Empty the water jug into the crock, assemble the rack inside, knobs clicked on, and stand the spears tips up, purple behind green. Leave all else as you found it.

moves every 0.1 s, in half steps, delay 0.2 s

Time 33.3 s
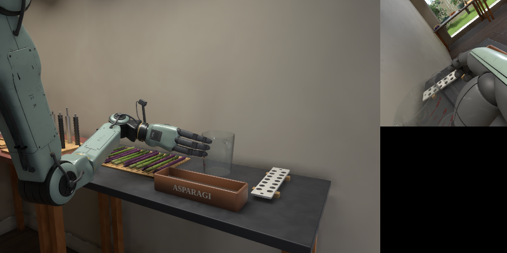C511 R505558481581529551553500415115t520475641i524637643m505616642r483622640e422564395

Rt504508504m503473461r504463450
Rt502502502r502492476
Rt499500500i500501500m500498494r500499492
Rr500500494
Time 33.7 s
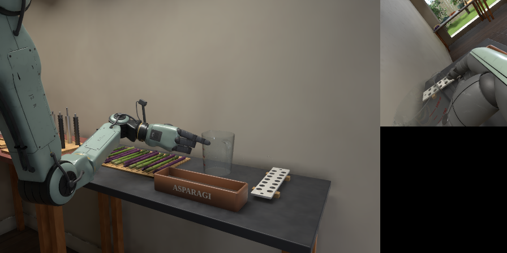C511 R505558481581529551553501415082t521487648i519623649m508553592r487548586e422564395

R497498500499498498500t499503501i500497501
R484496499495496496500t500506501i500492501
R470492497489494496500t500509501i500489501
R458486497482490493500t500510500i500490500
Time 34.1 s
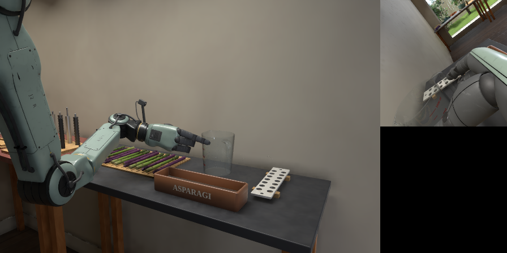C511 R504558481581529552555498416077t520490648i520620650m508552590r487548580e422564394

R446482495480486490500t500510500i500490500
R435482496476482488500t500510500i500490500
R430480497472482486500t500510500i500490500
R429478495472482486500t500511500i500490500
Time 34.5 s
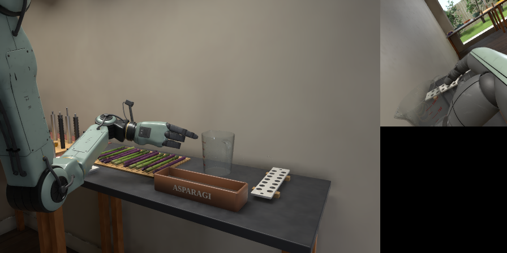C511 R492555480577532555562482424057t520503649i520606650m508552590r487548580e418565388

R429480495472480486500t500511500i500489500
R429484495472480486500t500511500i500490500
R429484495474482485500t500510500i500495500
R429486495474482485500t500499500
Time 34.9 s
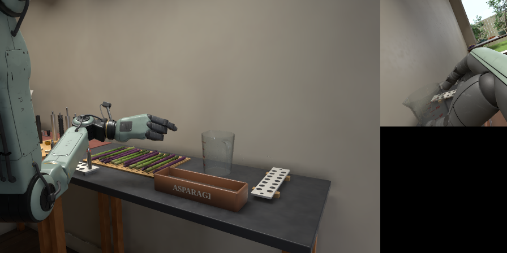C511 R476550479572537558569460440036t520517649i520592650m508552590r487548580e416567379

R431488494472480486500t500503499i500493499m500500498r500500498
R431488494472480486500t500501500i500498500m500501500r500500499
R431488494474480485500t500501500
R432490496474480485500t500506500i500495500m500500499
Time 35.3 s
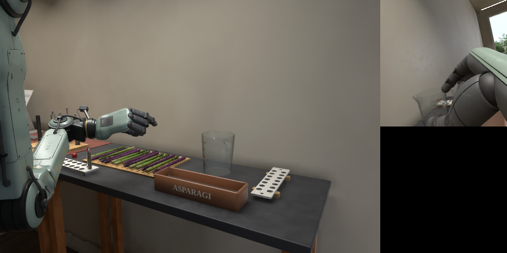C511 R460548478569541560570441460029t519521648i520587650m508552588r487548579e416567371

R434490495472480486500t500502500i500501500m500500501r500500501
R434492495472480486500m500500501
R432492493472480486500
R432492493472480489500
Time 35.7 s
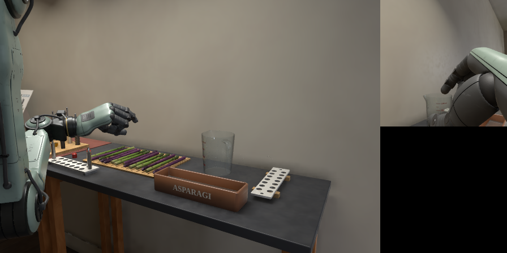C511 R445546477565547560567428484027t520524648i520588650m508552589r487548580e418567366

R434494495472480489500
R435496494472480489500
R435498494472478489500
R435498494470478490500
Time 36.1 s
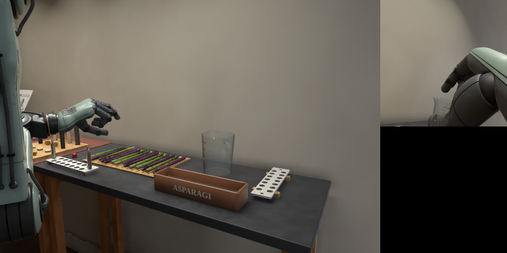C511 R430544475561554558560421510029t519523648i520589650m508553590r487548580e420567365

R437500492470480490500
R437502492470480490500
R437504492471480492500
R436504491470482493500
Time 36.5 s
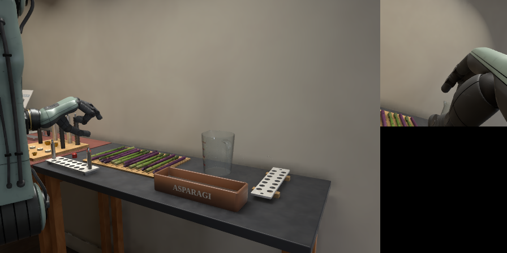C511 R416545473557562554550421536029t519523648i520589650m508553590r487548580e421567366

R436506491468482491500
R437508492470480493500
R438506491470480493500
R440506490470482493500
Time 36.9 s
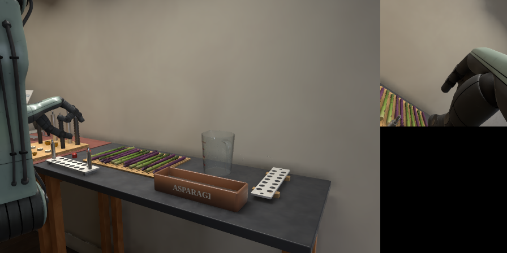C511 R402546470554569547538429560029t519523648i520589650m508553590r487548580e418567370

R440506490468482494500
R440508490468482494500
R444508489470482493500
R453506490475484494500
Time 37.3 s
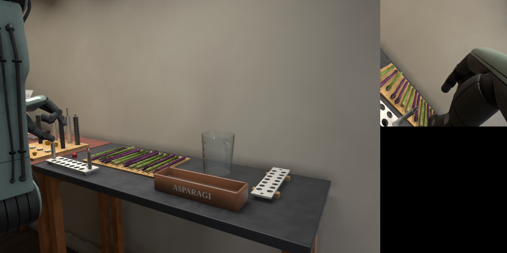C511 R388548467553576538525444579029t519523648i520589650m508553590r487548580e411567375

R461504492479488496500
R471502494485490496500
R482502496490494500500
R493500498496498501500
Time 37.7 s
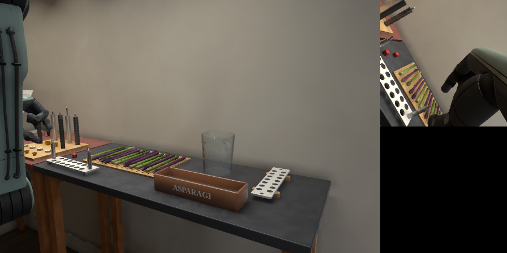C511 R379549465554579531514456589029t519523648i520589650m508553590r487548580e405566379

hold
hold
hold
R500496500
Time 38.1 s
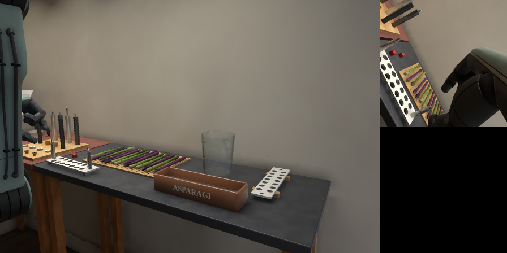C511 R379549465553579530513458590029t519523648i520589650m508553590r487548580e404566379

R500488500e500488500
R500476500e502474499
R500464500e500462500
R500454500e497458502
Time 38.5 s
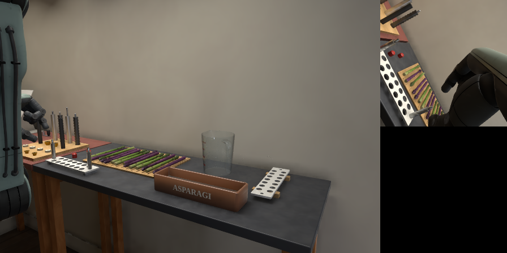C511 R379546465553579530513458590029t519523648i520589650m508553590r487548580e404563380

R500448500e495458504
R500452500e497458502
R500458500e500458500
R501460502e502458499
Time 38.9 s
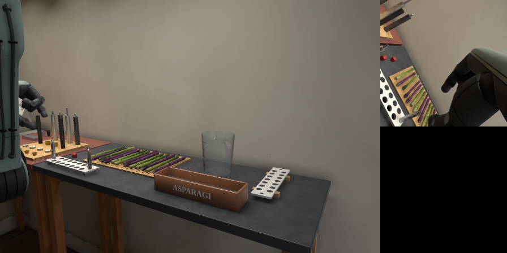C511 R378536465553580529513458590029t519523648i520589650m508553590r487548580e403554380

R501460502e502458499
R500458500e502458499
R500456500e500458500
R500456500e500458500
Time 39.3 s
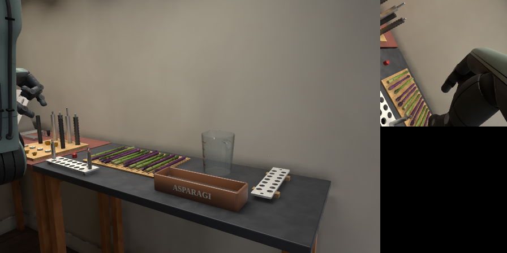C511 R379526465553580529513458590029t519523648i520589650m508553590r487548580e403544380

R500458500e502458499
R500458500e502458499
R502460499e502458499
R502460499e502460499
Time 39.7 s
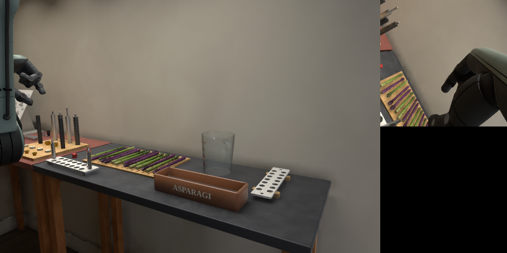C511 R378517465553580530513458590029t519523648i520589650m508553590r487548580e403535380

R500460500e500460500
R500462500e502460499
R500470500e506460495
R500482500e506472495
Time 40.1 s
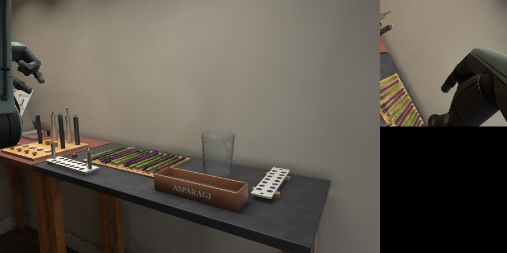C511 R379508465553580529513458590029t519523648i520589650m508553590r487548580e403526380

R500492500e503488498
hold
hold
R502512509497496502500
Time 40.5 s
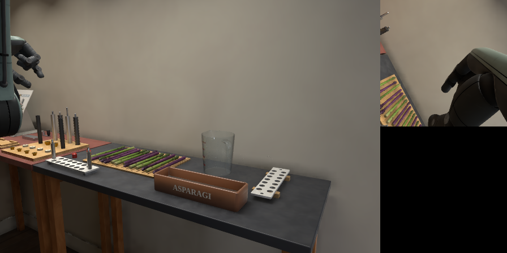C511 R379506465553579529513458590029t519523648i520589650m508553590r487548580e404522379

R504530519492490506500
R510546533489484508500
R510560543487480510500
R512574549485478514500
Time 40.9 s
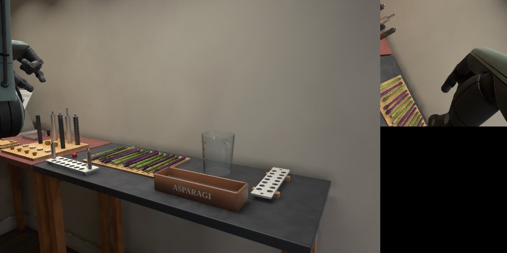C511 R379512469548583528508464593029t519523648i520589650m508553590r487548580e408522378

R512582553482474516500
R514586555482472516500
R512586556483472518500
R512588553483472518500
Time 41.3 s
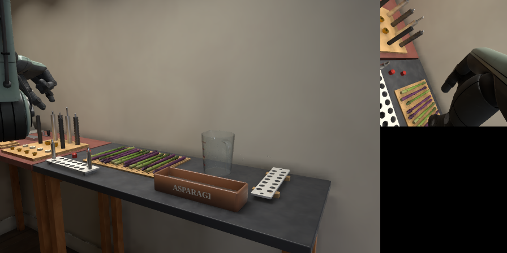C511 R381530480535591524494477597029t519523648i520589650m508553590r487548580e413523376

R514590552483472518500
R513590550484472519500
R513590548486472518500
R514592545486472518500
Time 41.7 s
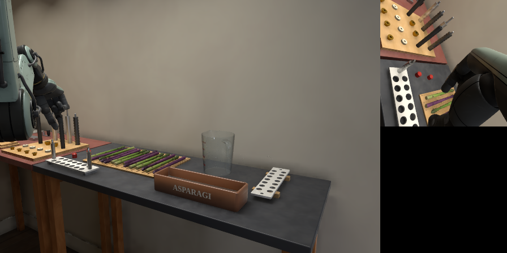C511 R383550492519597516476489596029t519523648i520589650m508553590r487548580e414523378

R513590540486474518500
R511580532488478517500
R507566522490480513500
R505548514493486510500
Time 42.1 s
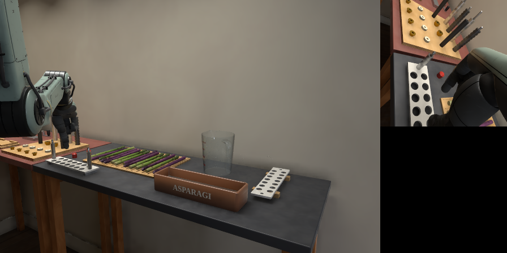C511 R385570500504600506458496591029t519523648i520589650m508553590r487548580e414522386

R503532508496492508500
R502516503
R501504502500498500500
R500500500
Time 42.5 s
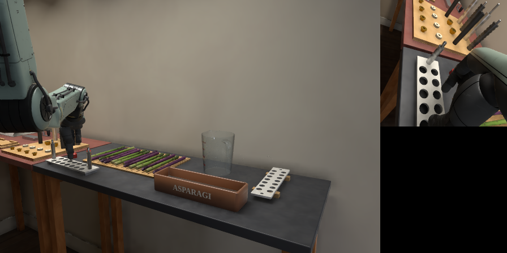C511 R385577502498600502452498588029t519523648i520589650m508553590r487548580e414521391

hold
R500502500
R500512500
R500522500
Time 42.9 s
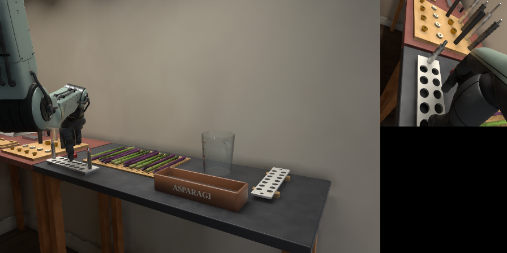C511 R385578502499600502451498587029t519523648i520589650m508553590r487548580e414521391

R500524500
R500524500
R501520502
R500516500
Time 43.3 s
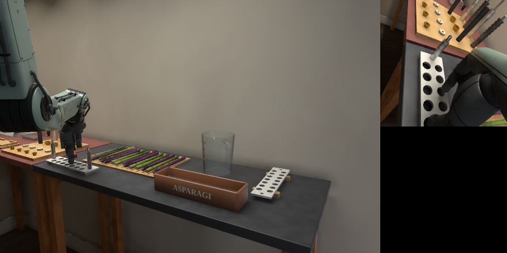C511 R385583502499600502451498587029t519523648i520589650m508553590r487548580e414521391

R500514500
R502512499
R500506500
R500502500
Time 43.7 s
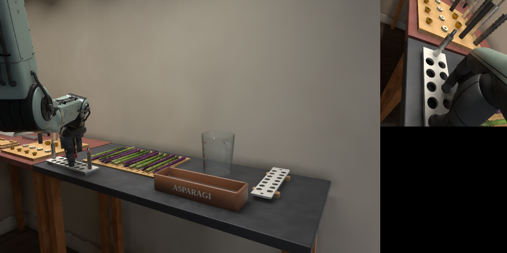C511 R386586502499600502451498587029t519523648i520589650m508553590r487548580e414521392

hold
Rt500501500i500499500
Rt500504500i500495500
hold
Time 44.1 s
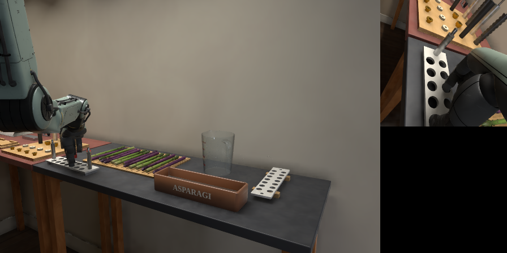C511 R385586502499600502451498587028t520523648i520589650m508553590r487548580e414521392

Rt500499500i500495500
Rt500503499i500497499m500500499
Rt501510498i501491498m500500497r500500497
Rt501516497i501487497m500500496r500500496
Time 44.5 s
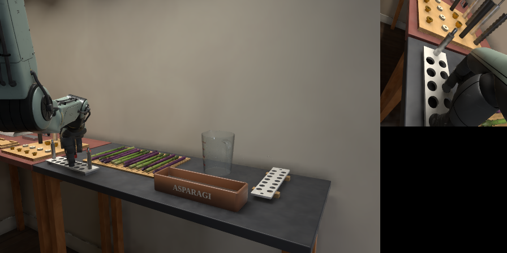C511 R385586502499600502451498587027t519524649i520586650m508553589r487548580e414521392

Rt501516497i502486497m500500496
R500498500m500500496r500500497
R500494500i502486497m500500496r500500497
R500488500m500500496r500500497
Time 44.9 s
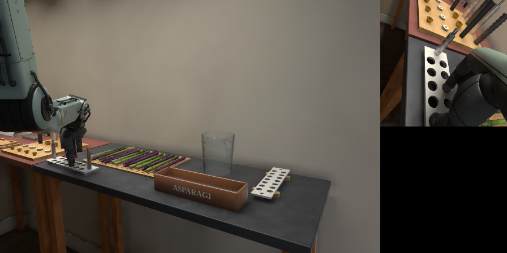C511 R386586502499600502451498587024t520526648i520586650m508553584r487548576e414521392

R500480500m500500496r500501497
R500474500m500500496r500501497
R500472500
R500474500m500501497r500501497
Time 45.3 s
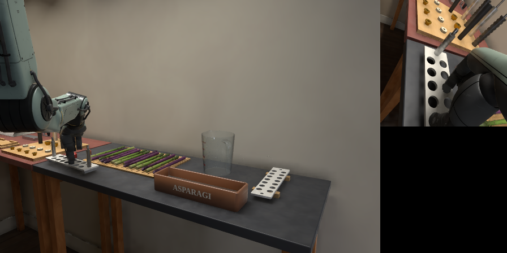C511 R386583502499600502451498587024t520526648i520586650m508553579r487549571e414521391

R500484500
hold
Rr500502498
hold
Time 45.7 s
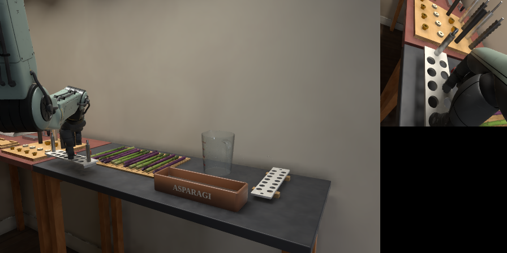C511 R386579502499600502451497587024t520526648i520586650m508554576r486550569e414521391

R502496499
R509484496
R520472490
R541462482502498499500
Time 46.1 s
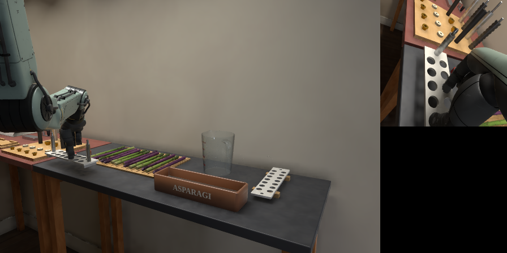C511 R386578502499600502451498587024t520526648i520586650m508554576r486552567e415521391

R561460472
R578464464
R589470459
R595476457497498500500
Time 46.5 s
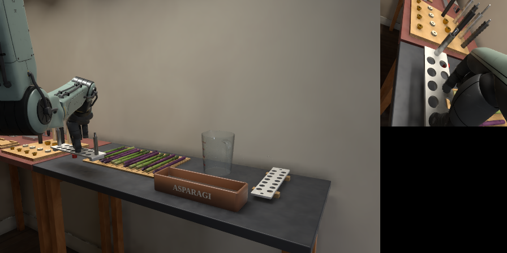C511 R399570496499600503451497587024t520526648i520586650m508554576r486552567e417522385

R596482455
R596484455499498498500
R597486453
R597488453
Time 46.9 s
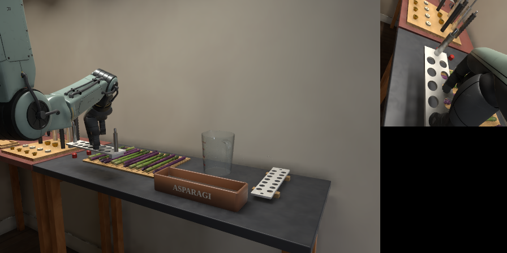C511 R420565486499600503449497586024t520526648i520586650m508554576r486552567e419523379

R597490453
R597490453497498500500
R596492451
R596494451
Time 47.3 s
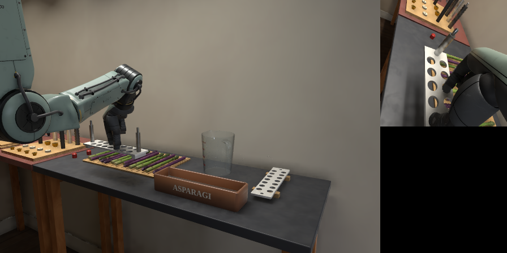C511 R441563476498600503449496586024t520526648i520586650m508554576r486552567e420523377

R596492451
R597492450
R597494450
R596496448
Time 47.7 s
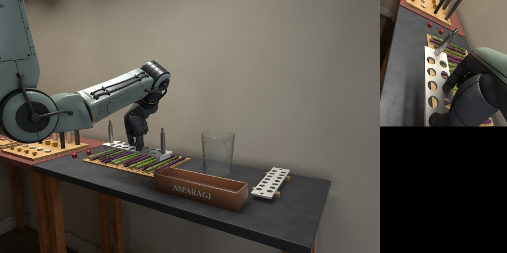C511 R462561465498600503448496586024t520526648i520586650m508554576r486552567e424522379

R596496448
R596498448
R593500448
R593506448499498498500
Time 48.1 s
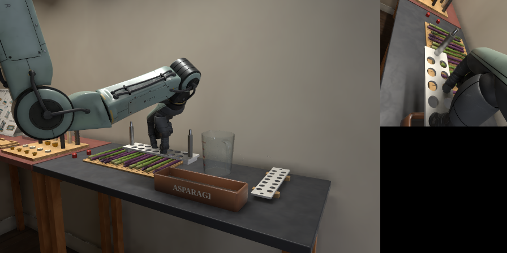C511 R483561453498600503449496586024t520526648i520586650m508554576r486552567e433521382

R592512449
R579520456
R561526464
R541526474
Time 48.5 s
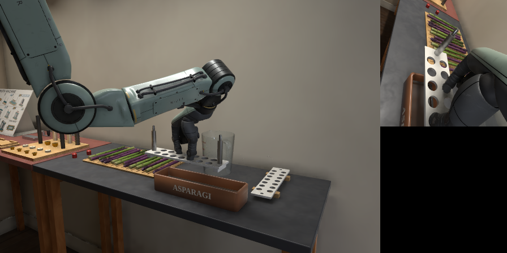C511 R502563443498600504448496585024t520526648i520586650m508554576r486552567e445518383

R524522485
R511512494
hold
hold
